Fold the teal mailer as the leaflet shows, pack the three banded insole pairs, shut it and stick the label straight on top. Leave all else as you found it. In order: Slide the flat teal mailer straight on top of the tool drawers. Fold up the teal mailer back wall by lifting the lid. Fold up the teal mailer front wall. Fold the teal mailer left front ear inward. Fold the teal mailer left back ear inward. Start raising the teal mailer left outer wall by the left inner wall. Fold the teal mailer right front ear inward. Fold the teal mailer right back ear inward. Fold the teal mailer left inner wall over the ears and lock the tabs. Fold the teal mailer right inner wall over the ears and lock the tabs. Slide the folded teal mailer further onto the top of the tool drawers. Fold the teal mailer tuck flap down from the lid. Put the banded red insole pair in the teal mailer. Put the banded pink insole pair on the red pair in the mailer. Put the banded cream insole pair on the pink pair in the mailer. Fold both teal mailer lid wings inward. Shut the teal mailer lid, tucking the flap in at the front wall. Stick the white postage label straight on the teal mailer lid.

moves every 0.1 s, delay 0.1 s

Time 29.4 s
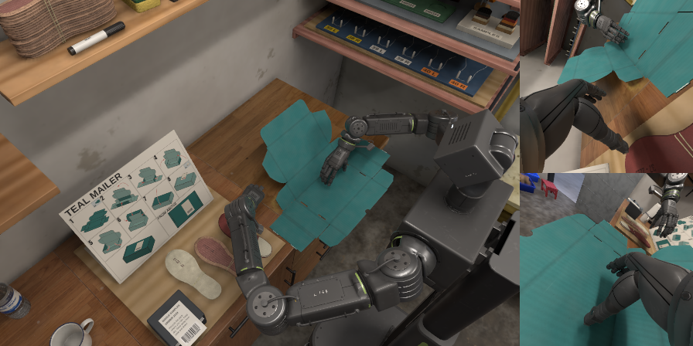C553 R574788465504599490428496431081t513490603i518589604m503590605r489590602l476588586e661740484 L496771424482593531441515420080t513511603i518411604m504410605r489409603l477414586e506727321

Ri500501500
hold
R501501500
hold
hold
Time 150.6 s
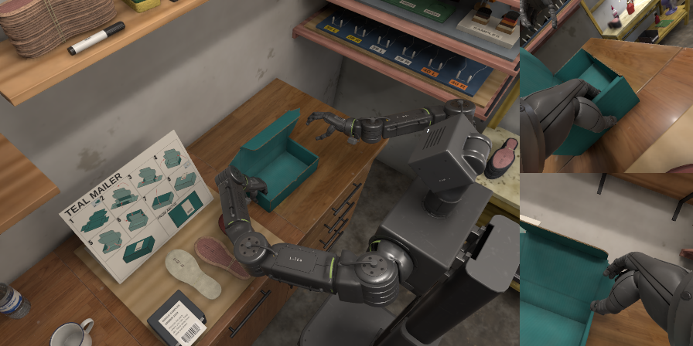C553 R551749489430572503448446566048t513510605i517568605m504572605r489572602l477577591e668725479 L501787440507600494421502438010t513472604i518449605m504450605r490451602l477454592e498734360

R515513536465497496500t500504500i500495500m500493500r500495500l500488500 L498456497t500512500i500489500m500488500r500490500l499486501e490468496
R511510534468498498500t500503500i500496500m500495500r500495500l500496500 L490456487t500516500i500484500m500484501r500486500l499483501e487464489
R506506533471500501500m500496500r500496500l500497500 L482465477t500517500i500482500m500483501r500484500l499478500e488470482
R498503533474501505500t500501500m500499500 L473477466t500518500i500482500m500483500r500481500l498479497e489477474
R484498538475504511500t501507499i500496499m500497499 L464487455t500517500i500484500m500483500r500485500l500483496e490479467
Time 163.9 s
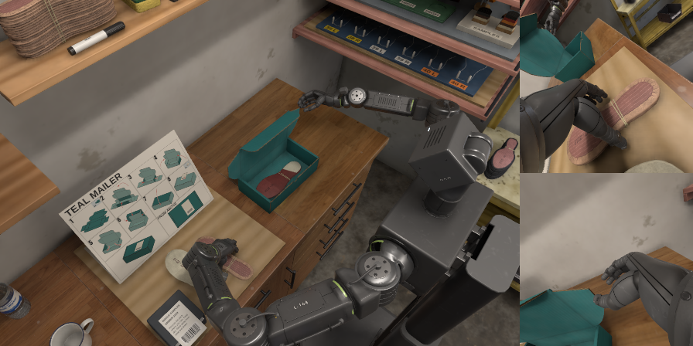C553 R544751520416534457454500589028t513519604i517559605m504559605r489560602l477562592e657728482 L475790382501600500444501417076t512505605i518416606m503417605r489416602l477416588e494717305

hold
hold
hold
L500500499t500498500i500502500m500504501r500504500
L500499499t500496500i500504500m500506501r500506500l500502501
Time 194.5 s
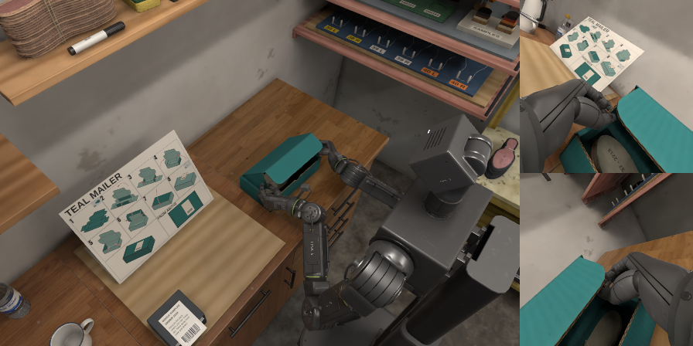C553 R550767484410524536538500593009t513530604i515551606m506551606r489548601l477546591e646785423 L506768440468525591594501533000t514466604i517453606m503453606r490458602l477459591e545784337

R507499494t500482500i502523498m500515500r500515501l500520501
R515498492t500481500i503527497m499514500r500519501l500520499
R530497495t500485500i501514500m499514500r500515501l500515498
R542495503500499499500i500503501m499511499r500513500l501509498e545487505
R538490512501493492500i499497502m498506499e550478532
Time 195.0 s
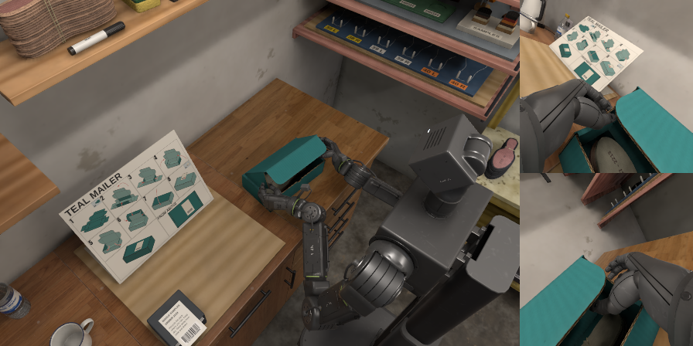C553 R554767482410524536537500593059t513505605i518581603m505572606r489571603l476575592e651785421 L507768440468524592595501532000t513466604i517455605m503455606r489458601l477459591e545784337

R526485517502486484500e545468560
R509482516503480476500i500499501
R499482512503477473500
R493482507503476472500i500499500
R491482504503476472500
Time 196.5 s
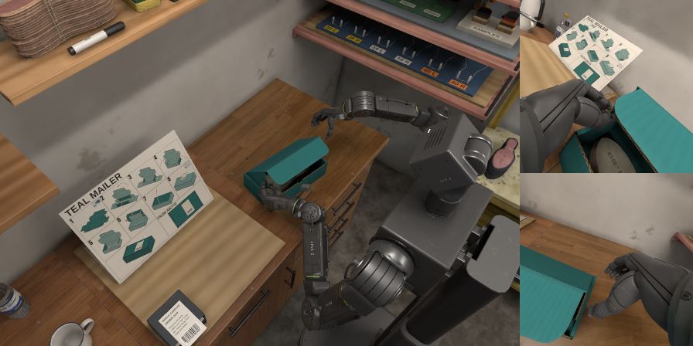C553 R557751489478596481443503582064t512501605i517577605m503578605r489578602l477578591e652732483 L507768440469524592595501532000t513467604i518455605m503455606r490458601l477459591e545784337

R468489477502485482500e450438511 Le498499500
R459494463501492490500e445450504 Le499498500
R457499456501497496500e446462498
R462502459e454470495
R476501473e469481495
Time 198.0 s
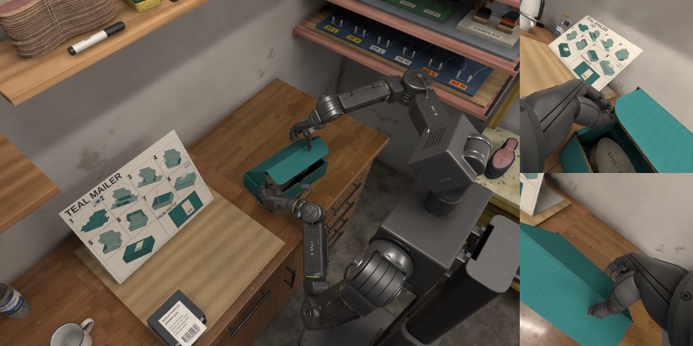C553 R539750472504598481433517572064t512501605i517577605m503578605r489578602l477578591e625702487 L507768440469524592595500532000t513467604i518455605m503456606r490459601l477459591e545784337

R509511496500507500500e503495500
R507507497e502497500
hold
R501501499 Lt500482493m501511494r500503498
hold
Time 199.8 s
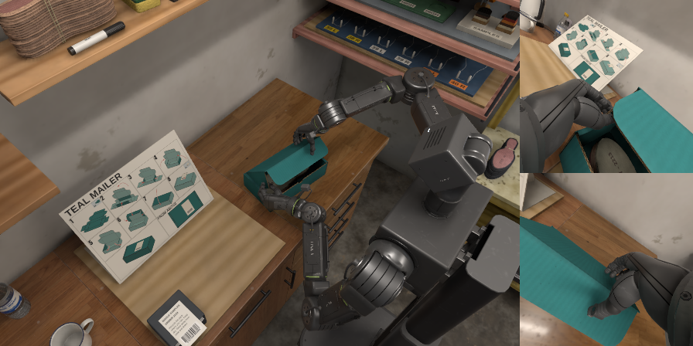C553 R541754472503598481439517577065t513500604i517577605m503578605r489578602l477578591e626700487 L507768440469524592595500532002t514469605i518454605m507455606r490459601l477459591e545784337

L499500497t500502500i500498500m501498500r500497500l500497500
Rt499502500 L499500497t500504500i500495500m500495500r500492501l500493500
L500500496t499510499i500490500m499490500r500490501l499486501
L503499492t499515499i500485500m498486500r500487501l499481501
L505499486t499511499m497492499r500486501
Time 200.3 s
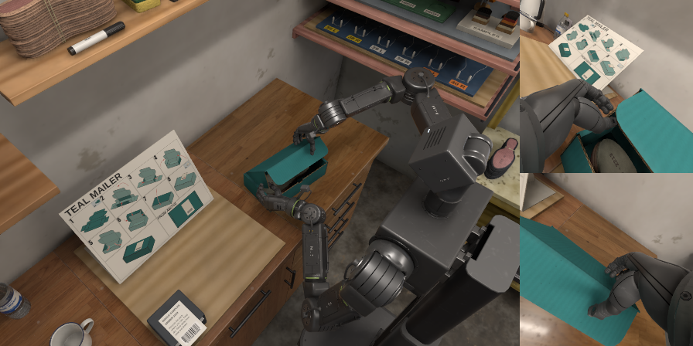C553 R541754472503598481439517577065t513501604i517577605m503578605r489578602l477578591e626700487 L507768439469524592595500531017t513476605i518447605m507447606r490449601l477448592e545784336

L505498473t500506500i499493500m498493500l501491500e499500476
L501496462t500501500m498496500e496498465
L490495459l500498500e490495461
L480495464e487492465
R500500499 L482496477e488493478
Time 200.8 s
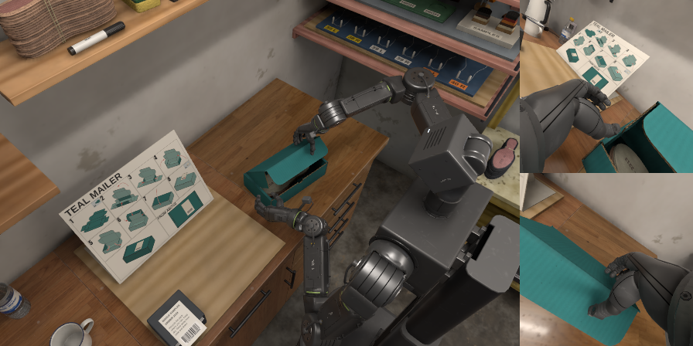C553 R541754472503598481439517577064t513501604i517577605m503578605r489578602l477578591e626700487 L506767427470525592595500531035t513485604i517437605m504437605r490437602l477435592e544783325

hold
L497499496
Rt500502501 L500499499
hold
R501501499501500501500i500496500m500497500r500498500l500497501
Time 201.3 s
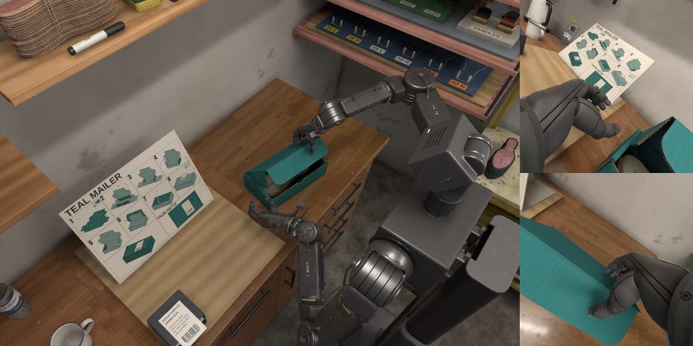C553 R541754472503598481439517577064t512501605i517577605m503578605r489578602l477578591e626700487 L502766423470524592595500531035t513485604i517437605m503437605r490437602l477435592e541781319

R502504498506501504500t500499500i500491500m500491500r500492500l500492501e501498500
R503508496511501508500i500487500m500488500r500488500l500489501e503494500
R504510494515500512500t500502500i500499500m500501500r500494500l500498500e502492499
R505511494516500513500t500508500i500501500m500503500e501493499
R505511494517500514500t500511500i500499500m500501500l500503499e499500500
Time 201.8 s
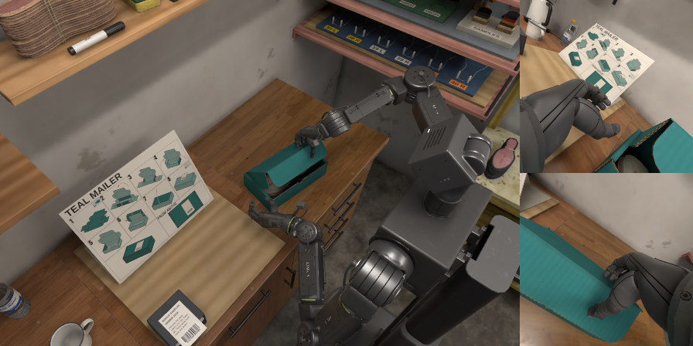C553 R542757471494600494438501579057t512501605i517569605m503571605r489569602l477569593e627699487 L502766423469524592595500531035t513485604i517437605m503437605r490437602l477435592e541782319

R504511494516500514500r500497500l500498499
R503511495515500512500t500508500i500496500m500497500r500496500l500496499
R503510496513500511500t500507500i500495500m500496500r500495500l500496500
R502509497511500509500t501507500i500495500r500499500l500497500
R502509496511500509500t501507500i500495500m500497500r500499500l500497500e489501499
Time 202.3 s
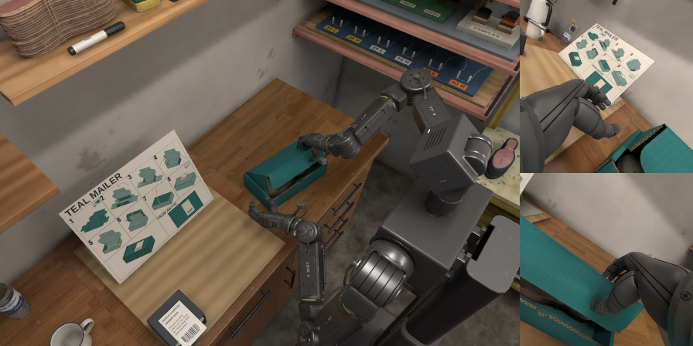C553 R542761470476596515441473576047t513508605i517566605m503569605r489566602l477566592e626701487 L502766423469524592595500531035t513485604i517437605m503437605r490437602l477435592e541781319

R501510495510500509500t501507500m500497500r500499500l500497500e472476491
R501509496510500509500e459452483
R501505499508500506500t501508499i500494499m500497499l500498500e463455482
Rr500498500l500498500e477472487
hold
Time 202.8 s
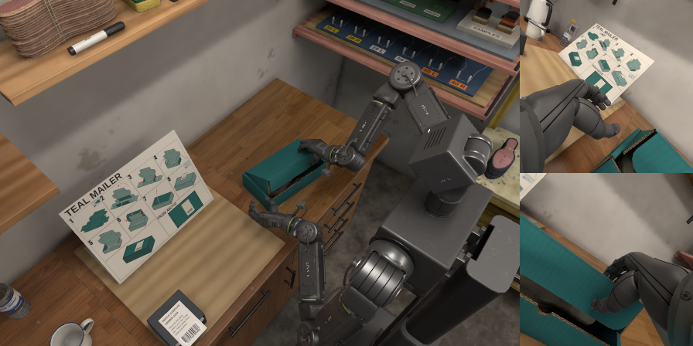C553 R542764469466590528444456571042t513511604i517564605m503566605r489566602l477562592e615692483 L502766423469524592595500532035t513485604i517437605m503437605r490437602l477435592e541782320

Rm500498500
Rt500506500
R502501500500500500500
R503505499501495503500e508512505
R504511498503490506500e517525511
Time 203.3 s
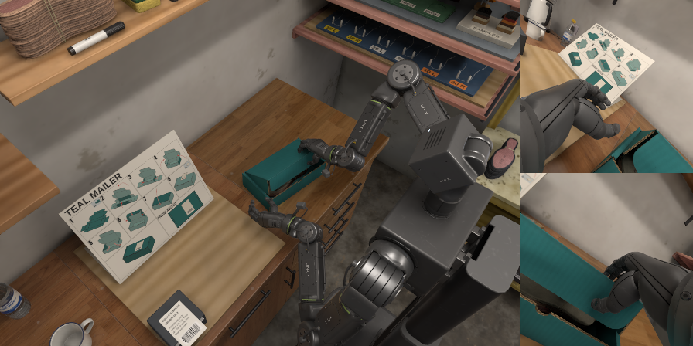C553 R543764469465589529444456570041t513512605i518564605m503565605r489565603l477561592e613689482 L502766423469524592595500531035t513485604i517437605m503437605r490437602l477435592e541781319

R505515498504486509500e525534514
R506517498504484510500r500499499e529537513
R506517498503483509500t498506499e533534511
R506516498501484507500r500499500e536530509
R504512498500488504500t497506499
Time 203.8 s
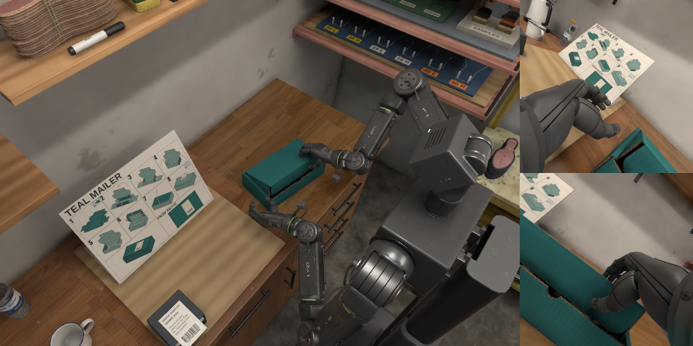C553 R544770469450583524437445555041t514512605i517564605m503565605r489564602l477561592e623700487 L502766423469524592595500531035t513485604i517437605m503437605r490437602l477435592e541781319

hold
R501502499
Rr500499500
hold
R500501499499500499500t498504500i500497500
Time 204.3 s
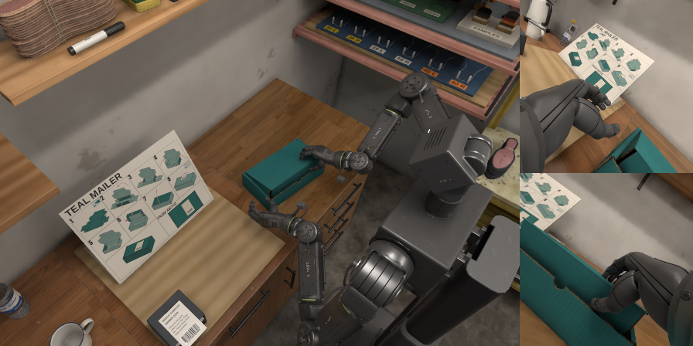C553 R545772468446581520435444551041t514512604i517564605m503566605r489564602l477561592e630705488 L502766423469524592595500531035t513485604i517437605m503437605r490437602l477435592e541782320

R501501498497501494500t499501500i500499500m500499500e502499500
R502502496494501488500t500499500i500501500m500501500r500501500l500501500e504496500
R503503494491501483500t500501500e503494499
R503505494489501481500e502494499
R501506495489501480500m500498500r500499500e498493499
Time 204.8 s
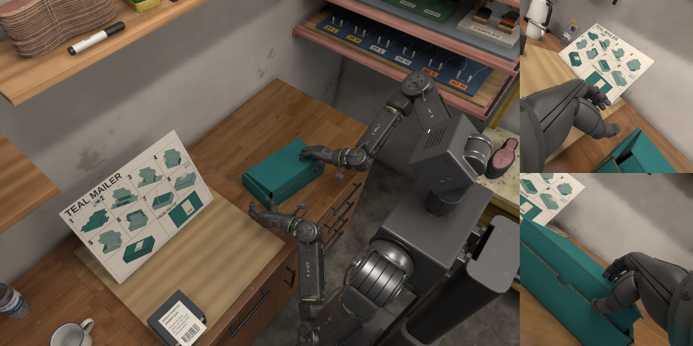C553 R546773467458589515429457555043t514512604i517566605m503569605r489566602l477562592e631704488 L502766423469524592595500531035t513485604i517437605m503437605r490437602l477435592e541781319

R500506497489501480500i500499500e496492499
R499506498489501480500i500499500m500497500e494494499
R498506499489500481500m500496500e493495499
R498508500489500482500e491497499
R498509499490500484500m500495500e489499499
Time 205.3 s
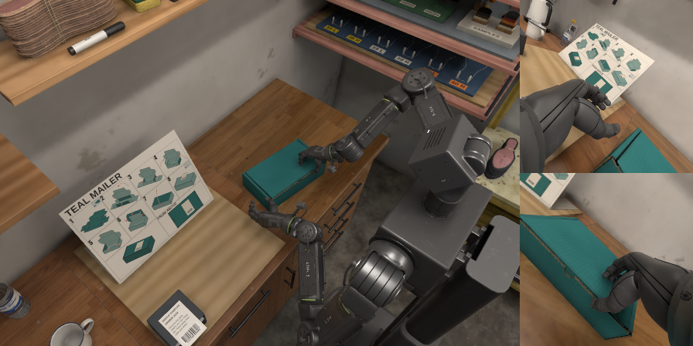C553 R546775466485599499422488561043t514512605i517565605m502569605r489565602l477562592e629701487 L502766423469524592595500532035t513485604i517437605m503437605r490437602l477435592e541782319

R500511499493500488500e490502499
Rm501494501e494505500
R502512498497500496500
Rm501494502
Rm501494502
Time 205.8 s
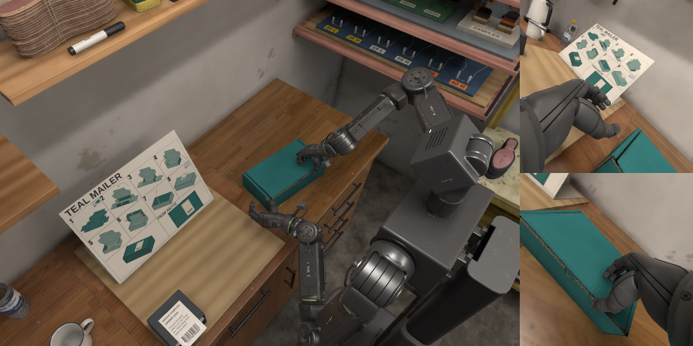C553 R545775466495600494421500561042t514512605i517564605m502568603r489564602l477562592e627700487 L502766423469524592595500531035t513485604i517437605m503437605r490437602l477435592e541781319

R503510497t500499500i500501501
R504497498i500502501r500501500
R506482499m501494503
R507469502
R508461504i500501500m500500501r500502500l500503500
R506470503t499501500m500503499l500506500
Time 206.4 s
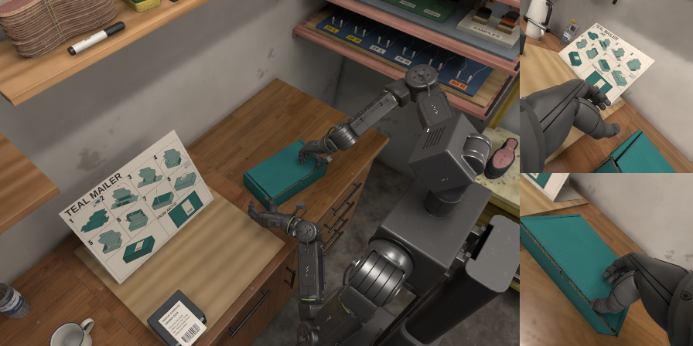C553 R547769467497600491421503561041t514511605i517565606m503562606r489565602l477562592e630698487 L502766423469525592595500531035t513485604i517437605m503437605r490437602l477435592e541781319

R504484501m500504499l500506500
hold
hold
hold
R507497499501491501500e511497499 L490496487493502506500t500497500i500502500m500503500r500503500l500501500
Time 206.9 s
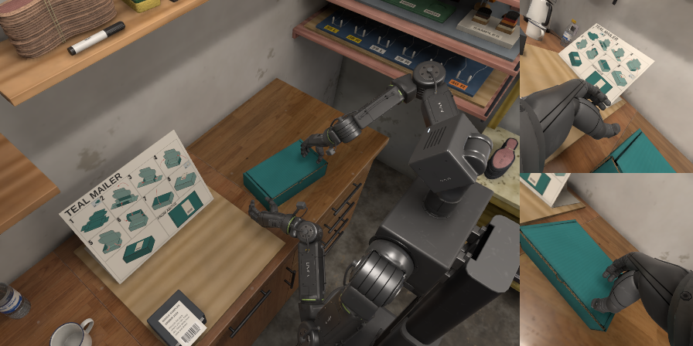C553 R548763467498600491421504561042t513512605i517566606m503566605r489567602l477569592e634694487 L502766423469524592595500531035t513485604i517437605m503437605r490437602l477435592e541781319

R514493499501482501500 L480493475486504513500i500501500m500501500r500504500l500504500
R521490499502474501500 L469490463478506519500t500490498i500505499m500503499
R523489498502470501500e542509499 L465489458475507522500t500497500i500503500m500503500e456458449
R525489499502468501500 L463488455473508523500t500494499i500503499m500503499e456447446
R526489500502467501500e541514496 L462488455472508523500t500502501i500500501m500501500e460439446
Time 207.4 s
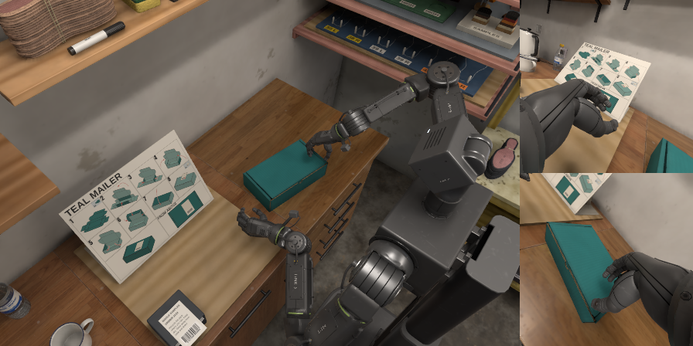C553 R555760467499600493406501535042t513512605i517566606m503566605r489567602l477569592e644694486 L491763411469540586594528521024t513478604i517441605m504441605r490441602l476439592e530773307

R526489500502466501500e537514494 L462489456472508523500t500497500i500502500m500501500e466433449
R526489500502467501500 L463489456472508523500t501490498i500506499m500503500e472428454
R524490499502469501500 L463488456473507524500t500502500i500499500m500500501e477423459
R520491500502474501500 L463489455473507524500i500498501
R513494499501482501500 L463489456472507524500m500498500
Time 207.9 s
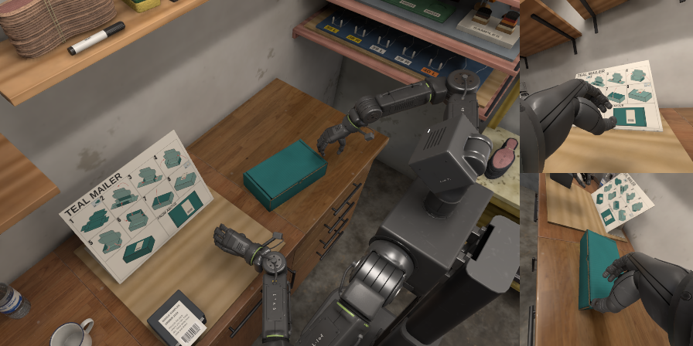C553 R565756467500600496401500488042t513512605i517566606m503566605r489567602l477569592e660700483 L474759392460559570578562492019t513474603i517444605m504442605r490441602l476439592e515744286

L463490457472507523500i500499500
L466490461474507521500t500502501
R501500500 L471491465478506518500
L482494477485504512500
L492496487
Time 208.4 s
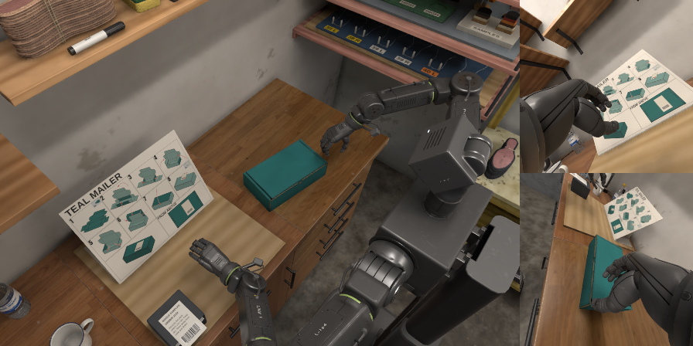C553 R567755467500600496403499477042t513512605i517566606m503566605r489567602l477569592e663701482 L459756375446567551553574459026t513480605i517442605m504441605r490441602l476439592e510708279

hold
L500499498
hold
hold
hold
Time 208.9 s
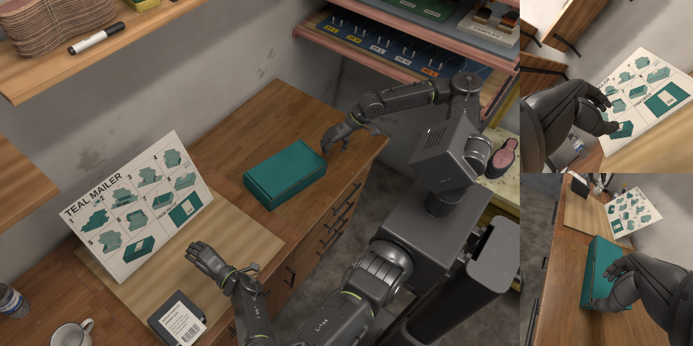C553 R567755467500600496403499477042t513512605i517566606m503566605r489567602l477569592e663701482 L457755373444567549550574456026t513480605i517442605m504441605r490441602l476439592e509702280

R502500500
hold
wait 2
R501499500
B495505500
B486513500
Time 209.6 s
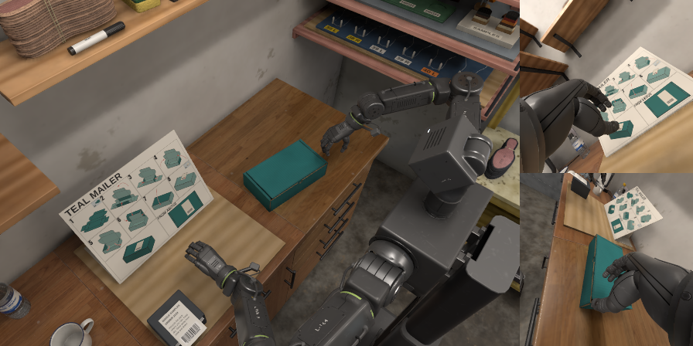C553 R568755467500600496403499477042t513512605i517566606m503566605r489567602l477569592e663701482 L457755373444567549550574456026t513480605i517442605m504441605r490441602l476439592e509702280

B475522500
R502497493501500500500 B466530500
B459538500
B454542499
B452544499
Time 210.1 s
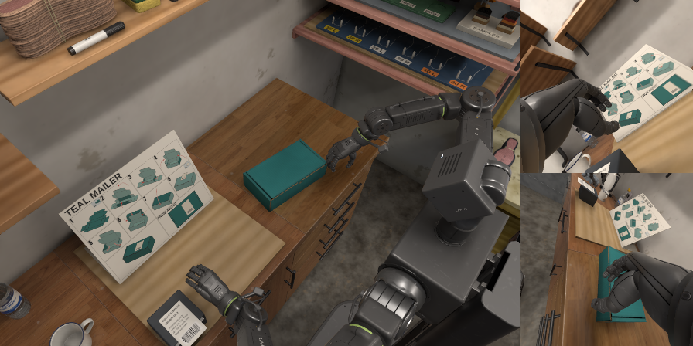C553 R571755446500600496403499477042t513512605i517566606m503566605r489567602l477569592e666701464 L460755352444567549550574456026t513480605i517442605m504441605r490441602l476439592e511701262

B452544500
B455542500
R500500501 B459537500
B466530500
B475522500
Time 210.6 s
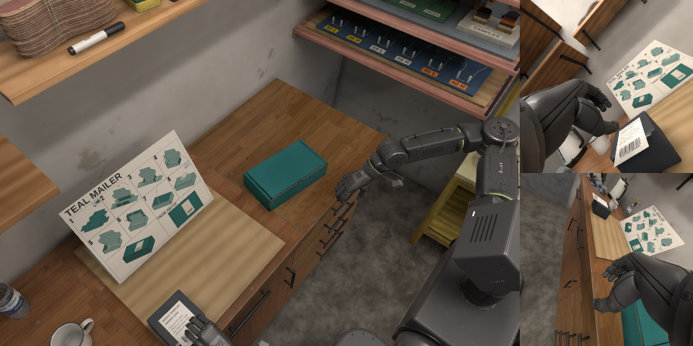C553 R573754414500600497403499477042t513512605i517566606m503566605r489567602l477569592e669701432 L463755320444567549550574456026t513480605i517442605m504441605r490441602l476439592e514702230

B486513500
hold
hold
hold
hold
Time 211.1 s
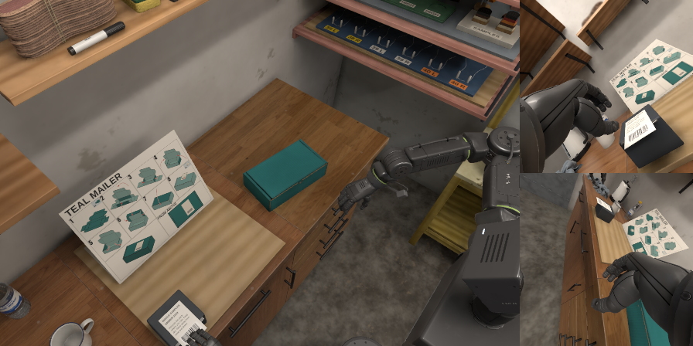C553 R574755408500600496403499477042t513512605i517566606m503566605r489567602l477569592e670701423 L464755314444567549550574456026t513480605i517442605m504441605r490441602l476439592e516703221

hold
hold
hold
hold
hold
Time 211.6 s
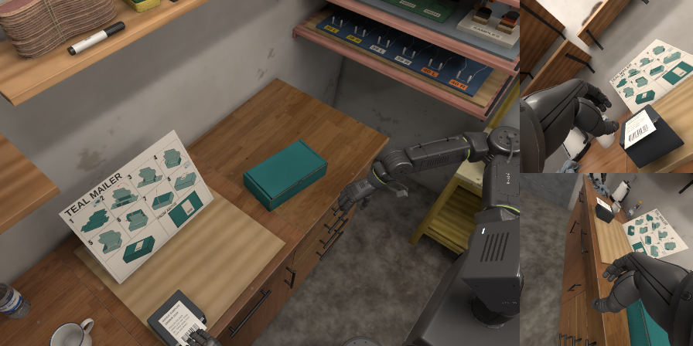C553 R574755408500600496403499477042t513512605i517566606m503566605r489567602l477569592e670701423 L464755313444567549550574456026t513480605i517442605m504441605r490441602l476439592e516702221

hold
hold
L502516498503501504500t500497500i500501500m500501500r500502500l500502500
L502535498506502507500t500496499m500501500r500503500l500503500
L501551499509502510500t501490497i500504499m500502499
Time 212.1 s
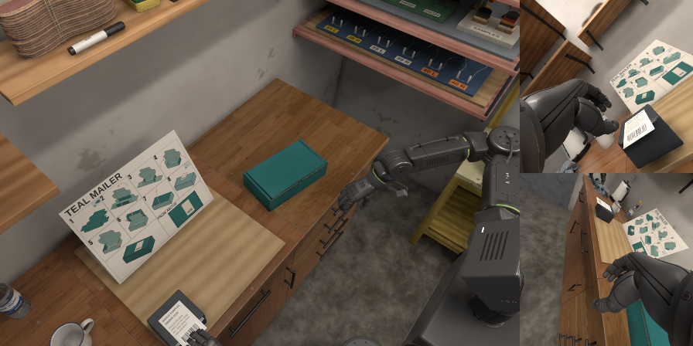C553 R574755408500600496403499477042t513512605i517566606m503566605r489567602l477569592e670701423 L464758314443565550548576457024t513479605i517442605m504441605r490442602l476440592e516704221

L498553501509502510500t500499500i501500500m500501500
L492540508507502508500t500494499i500503500m500501500
L486522515t501488496i500506498m500503499
L481507520t500503501i500500501m500501501
L480500520t499507502i500498501m500501501
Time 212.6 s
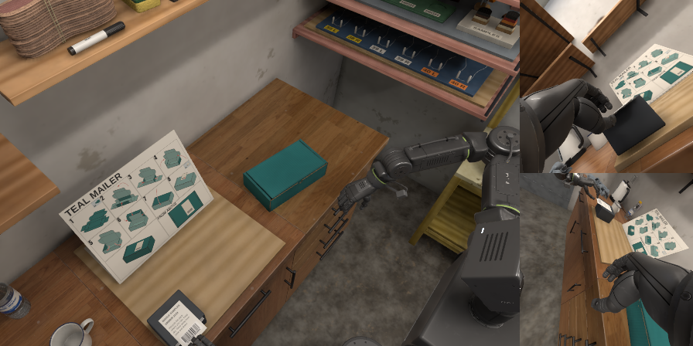C553 R574755408500600496403499477042t513512605i517566606m503566605r489567602l477569592e670701423 L460775317438553558538585464009t514467602i518448604m504444604r490444602l476442592e521735221

L486499514
hold
hold
hold
hold
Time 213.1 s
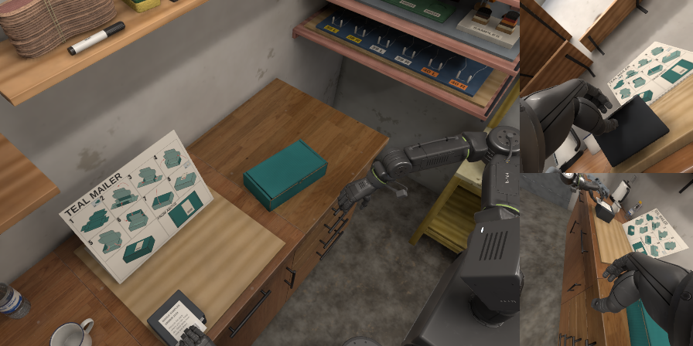C553 R574755408500600496403499477042t513512605i517566606m503566605r489567602l477569592e670701423 L455775322438553558538585464019t512477605i518444605m504444605r490444602l476442592e521742225

hold
L500499499
L500499498
hold
hold
hold
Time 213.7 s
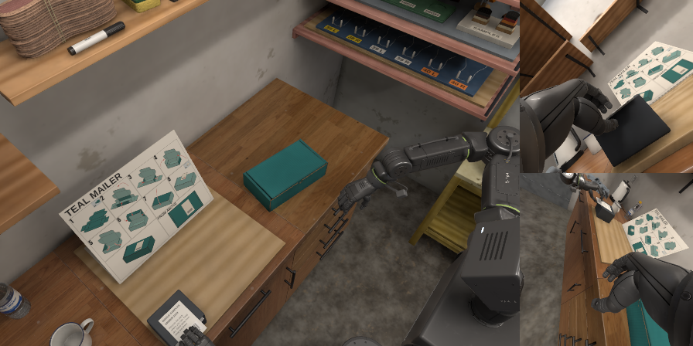C553 R574755408500600496403499477042t513512605i517566606m503566605r489567602l477569592e670701423 L455775321438553558538585464020t512477605i518444605m504444605r490444602l476442592e521742225

Lt500497500i500503500m500503500r500503500l501504500
L501499500t500495500i500505500m500505500r500505500l501506500
Lt500495500i500506500m500506500r500505500l500506500
Lt500495500i500506500m500506500r500505500l500506500
Lt500495500i500506500m500506500r500505500l500506500
Lt500495500i500506500m500506500r500505500l500506500
